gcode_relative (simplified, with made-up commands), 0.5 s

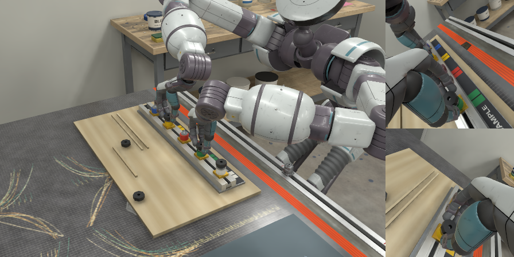R 693 -94 90, 0 -3 -100, 9 -100 3, 27, tips 21 34 153, 34 81 155, 9 81 155. L 694 125 90, 0 -4 -100, 18 98 -3, 27, tips 22 -33 153, 34 -80 154, 10 -81 155. Base. Camera 1296 1041 806, -45 -73 -52, -85 52 1

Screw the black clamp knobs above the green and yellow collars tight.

T1 G91 G1 X-0.7 Y-0.4 Z-0.6 A0.0 B0.1 C48.5 S39.1
T1 M100 (thumb) 0.4 -7.3 0.3
T1 M100 (index) 0.2 5.7 0.2
T1 M100 (middle) -0.1 7.5 0.5
T2 G91 G1 X-1.6 Y0.8 Z-0.1 A0.3 B-0.1 C38.9 S38.8
T2 M100 (thumb) 0.1 4.8 0.6
T2 M100 (index) 0.5 -8.9 0.4
T2 M100 (middle) -0.3 -7.8 0.0
